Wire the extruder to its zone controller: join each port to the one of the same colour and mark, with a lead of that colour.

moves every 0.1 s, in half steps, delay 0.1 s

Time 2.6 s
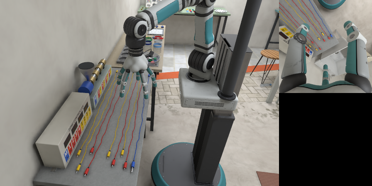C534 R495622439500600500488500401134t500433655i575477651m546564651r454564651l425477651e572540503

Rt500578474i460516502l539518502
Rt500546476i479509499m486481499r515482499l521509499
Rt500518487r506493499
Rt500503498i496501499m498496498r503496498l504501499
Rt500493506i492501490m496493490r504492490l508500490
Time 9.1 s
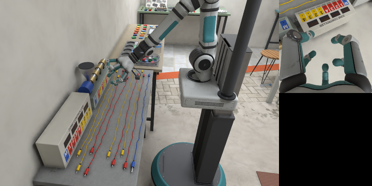C534 R458642495421554472450416478060t500441646i537488647m516522608r484521608l463488646e582538515

R495494581511494510500
R499504587510498506500
R502510590509500504500
R506514591511500501500
R512516590511500501500
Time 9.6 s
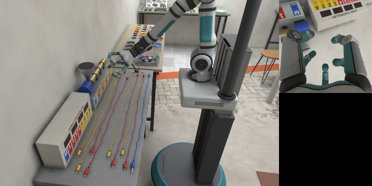C534 R457643521418551474458416467060t500441646i537488647m516522608r484521608l463488646e578538518

R517518586510500500500
R523518585508500500500
R528520582508500498500
R531520577508498498500
R535518574505498497500
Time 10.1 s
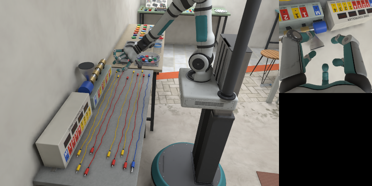C534 R464648544419554477458419460060t500441646i537488647m516522608r484521608l463488646e573539523

R538518569503500497500
R541520564503500497500
R542518560503498497500
R544518555503498495500
R545518551503500495500
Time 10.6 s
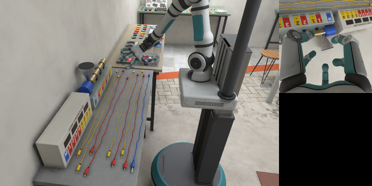C534 R475654561421557477456421457060t500441646i537488647m516522608r484521608l463488646e571541530

R544516547
R543516541501498496500
R544516537
R543516531497498497500
R541518523495496495500
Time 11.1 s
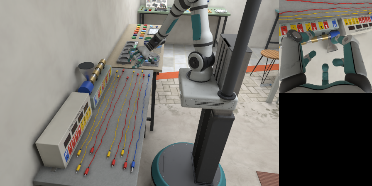C534 R487659572423559476454423456060t500441646i537488647m516522608r484521608l463488646e572542536

R536522512490494494500
R529522499486492493500
R518520489484492494500
R510518483484492494500
R506514482486494495500
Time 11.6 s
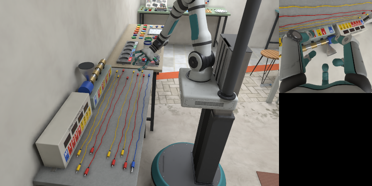C534 R494665572429560463452420463060t500441646i537488647m516522608r484521608l463488646e569545544

R504510483488494495500
R505508486491494496500
R503506489493496498500
R502504493496498499500
hold
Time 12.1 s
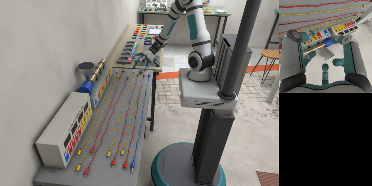C534 R494667568432559456451419467060t500441646i537488647m516522608r484521608l463488646e567546547

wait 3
R501500498
R501500496
hold
hold
Rt500502500
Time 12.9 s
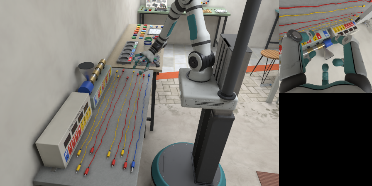C534 R494667568432559455451419467060t500441646i537488647m516522608r484521608l463488646e567546547

Rt500526500
Rt500513507
Rt500522502
Rt500533490
Rt500542480
Rt500536479
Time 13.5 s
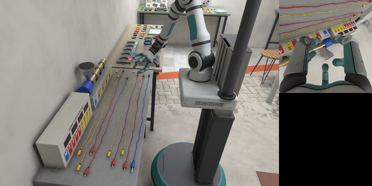C534 R494667568432559455451419467035t500478645i537488647m516522608r484521608l463488646e567546547

Rt500527480
Rt500522481
Rt500520481
Rt500516478
Rt500510483
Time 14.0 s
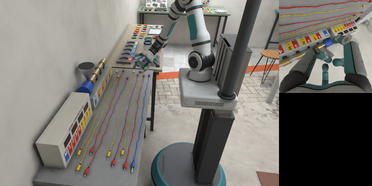C534 R494667568432559455451419467032t500518617i537488647m516522608r484521608l463488646e567546547

hold
R500498498
R491498490
R479500481
R459500461
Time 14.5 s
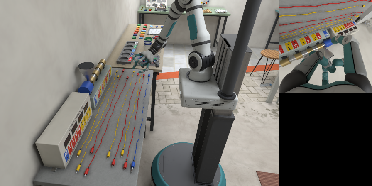C534 R493667566432559455451419467039t500528600i537488647m516522608r484521608l463488646e566546546

R444498440500500498500
R432498426
R428498417
R428498411
R432498408
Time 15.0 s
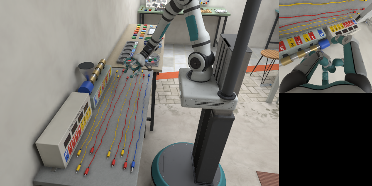C534 R475667548433559455450420467039t500528600i537488647m516522608r484521608l463488646e559545537

R438498406
R443498403
R450498399
R456498396
R463498394
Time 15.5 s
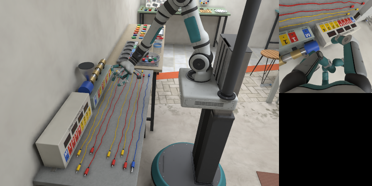C534 R459667520433559455450420467039t500528600i537488647m516522608r484521608l463488646e553545527

R471498392
R483498389
R493498388
R501498388
R510498388
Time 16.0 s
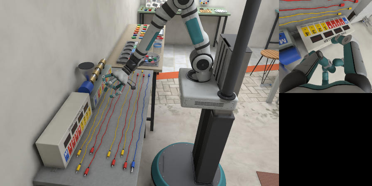C534 R453667489433559456450419467039t500528600i537488647m516522608r484521608l463488646e551545515

R520498390
R529496392
R538496394
R545496398
R553496405
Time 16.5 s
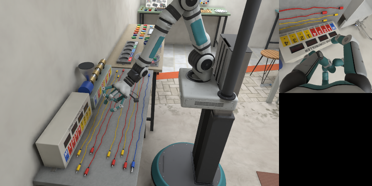C534 R460667458433559456451420467039t500528600i537488647m516522608r484521608l463488646e555545503

R557498412
R556498426
R551498440
R542498455
R535498465
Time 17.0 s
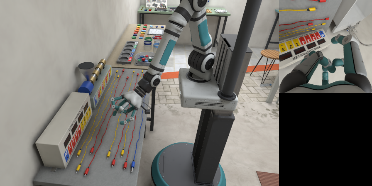C534 R475667437433559456451419467039t500528600i537488647m516522608r484521608l463488646e561544496

R523498478
R514498488
R507496496
hold
hold
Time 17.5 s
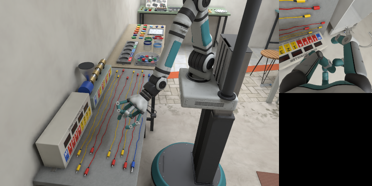C534 R479667432433559455451419467039t500528600i537488647m516522608r484521608l463488646e563544495

hold
hold
hold
R501498504
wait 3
Ri490503502l510503502
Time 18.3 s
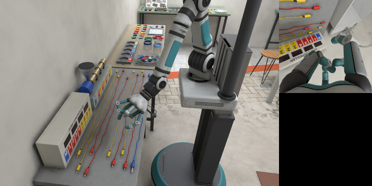C534 R479667432433559455451419468039t500528600i537488647m516522608r484521608l463488646e563544495

hold
Ri489504501l510504501
Ri488504498l512504499
hold
hold
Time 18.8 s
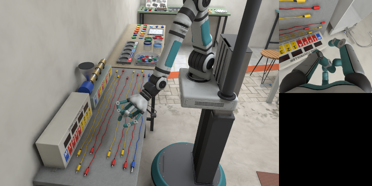C534 R479667432433559455451419468039t500528600i522493647m516522608r484521608l478493648e563544495

Rl503501499
hold
hold
R499504502500496498500
R494512501501490498500
R486522503503482495500
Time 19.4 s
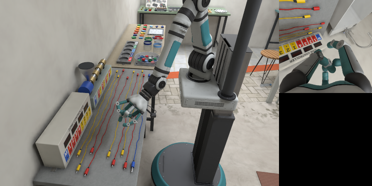C534 R478668432435560453451420465039t500528600i520494647m516522608r484521608l480494647e561544495

R480534503504474493500
R478538503506470492500
R478540503507470494500
R478542503509468494500
R478544503509466494500
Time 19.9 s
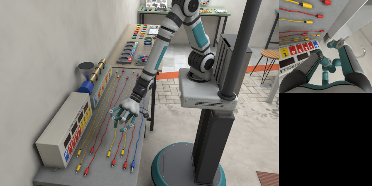C534 R472680432454567442458426448039t500528600i520494647m516522608r484521608l480494647e547550494

R476546502509464494500
R476548502511462493500
R476548502511462495500
R476546502511464495500
R478544503512466497500
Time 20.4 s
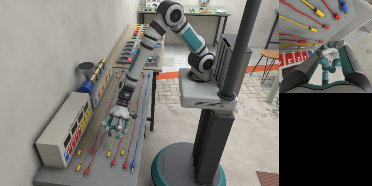C534 R465693432479575437475434429039t500528600i520494647m516522608r484521608l480494647e531561493

R482538502510470498500
R486530501508476498500
R490522500506480499500
R494516501504486501500
R497510503502492501500
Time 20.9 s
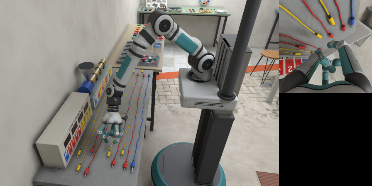C534 R462702432493580440491439421039t500528600i520494647m516522608r484521608l480494647e522570491

R499504502502494500500
hold
hold
hold
hold
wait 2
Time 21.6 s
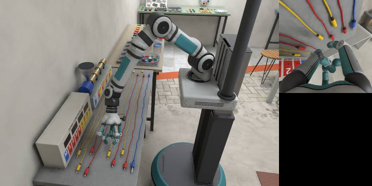C534 R461703432495580440492440420039t500528600i520494647m516522608r484521608l480494647e522571491

R500504498496502501500
R499514496492502502500
R496530493490502502500
R495542489486504503500
R495548489484504502500
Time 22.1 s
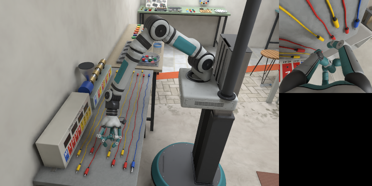C534 R460709430493575435492434425039t500528600i520494647m516522608r484521608l480494647e517577490

R498546490486504501500
R499536494490502502500
R501524498494500501500
R500514500496500501500
R500506502
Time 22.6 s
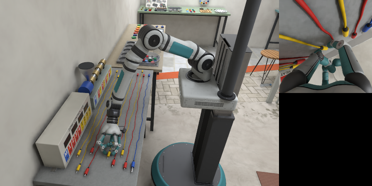C534 R459718428491569429491428431039t500528600i520495646m516522608r484521608l481495646e512586489

hold
Ri499496501l498497502
Ri499494501l497495502
Ri499492502l496493503
Ri489498499l511500499
Ri480504488l516503494
Ri482505488l515503494
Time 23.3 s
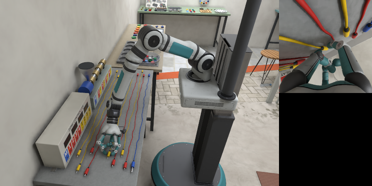C534 R459718428491569428491428431039t500528600i515495646m516522608r484521608l485495647e512586489

Ri489502492l507499497
Ri492499496l507496498
Ri493498497
Ri494499497l507496497
Ri494500497
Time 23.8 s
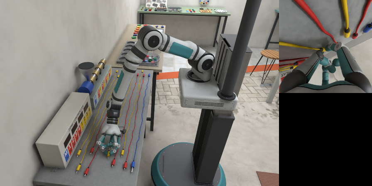C534 R459719428491569428491428431039t500528600i510497643m516522608r484521608l487497646e512586489

hold
R502500501
hold
hold
Ri482506487l519505488
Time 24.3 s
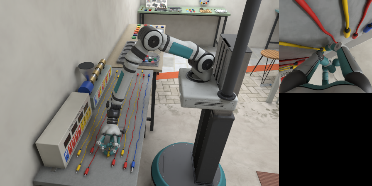C534 R459719428491569428491428431039t500528600i511497643m516522608r484521608l487497646e512586489

Ri482506486l520505487
hold
Ri484501489
Ri485499490
Ri485498491
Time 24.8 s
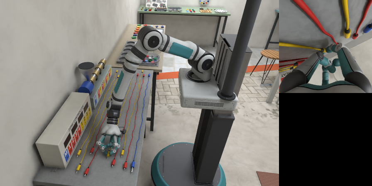C534 R459719428491569429491428431039t500528600i509501641m516522608r484521608l487499646e512586489

Rl519503487
hold
hold
R500484502500502500500
R502468508500504500500
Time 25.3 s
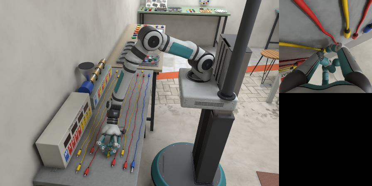C534 R459719428491569429491428431039t500528600i509501641m516522608r484521608l487499645e512586489

R499448523500514500500
R494438541500528500500
R491448554500536500500
R490464560502540500500
R489476564502544500500
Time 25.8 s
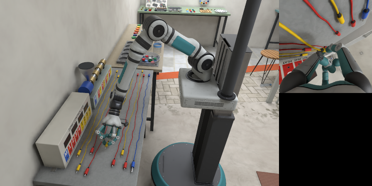C534 R457706437475570433475428435039t500528600i509501641m516522608r484521608l487499645e520572495

R489482564502544500500
R489488564502544500500
R489490563502544500500
R489492563502544500500
R489494564502544500500
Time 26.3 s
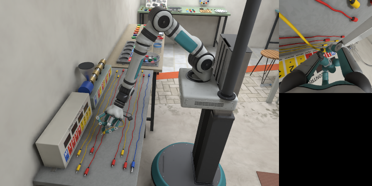C534 R453703454453571447452429448039t500528600i509501641m516522608r484521608l487499645e524566498

R489498564502544500500
R489500563502544500500
R487502563500544500500
R487502563500544500500
R487504563502544500500
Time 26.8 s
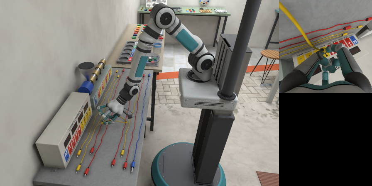C534 R448703473435572474433430474039t500528600i509501641m516522608r484521608l487499645e526564500

R486508561501544498500
R486512561500544498500
R486514559502542500500
R482520554502538500500
R479526547500532500500
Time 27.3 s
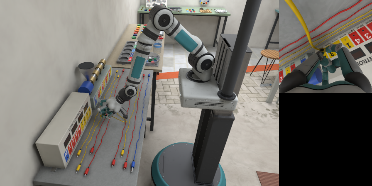C534 R443706490432573502427432502039t500528600i509501641m516522608r484521608l487499645e523567499

R478532536500524500500
R479532524500516500500
R483522513
R489512507
R497504503
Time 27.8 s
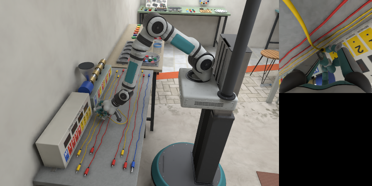C534 R438714498433573512428432514039t500528600i509501641m516522608r484521608l487499645e517574499

hold
hold
hold
hold
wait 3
R499494502
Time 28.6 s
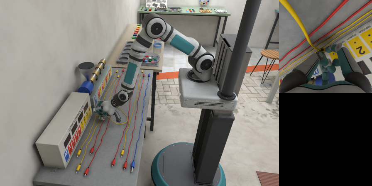C534 R437715498433573512428432514039t500528600i509501641m516522608r484521608l487499645e517574499

R492490502
R484484504500502500500
R479480505
R477484506
R479490505
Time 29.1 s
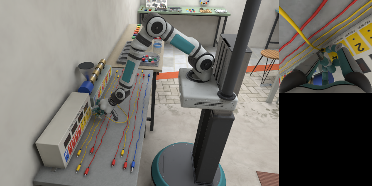C534 R432712498433573513428432514039t500528600i509501641m516522608r484521608l487499645e517574500

R483494504
R486496503
R493498504
R495496503
R495496503
